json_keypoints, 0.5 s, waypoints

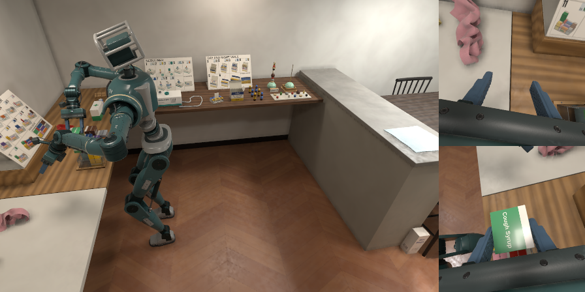R 338 113 1027, -1 60 -80, 100 1 0, 57. L 411 349 993, 63 -9 -77, -14 -99 0, 66. Base. Camera -227 1397 1776, -14 -80 -58, -99 16 1
{"right": {"points": [338.7, 41.0, 1122.7, 299.4, 112.9, 1027.0, 375.9, 113.9, 1026.9]}, "left": {"points": [335.3, 359.6, 1085.8, 404.8, 306.2, 993.2, 417.3, 391.5, 993.5]}, "base": [0.0, 0.0, 0.000]}

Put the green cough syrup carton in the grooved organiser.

{"right": {"points": [335.6, 40.1, 1067.9, 301.5, 112.7, 972.6, 368.1, 113.3, 972.5]}, "left": {"points": [335.3, 359.5, 1085.9, 404.8, 306.1, 993.3, 417.3, 391.4, 993.6]}}
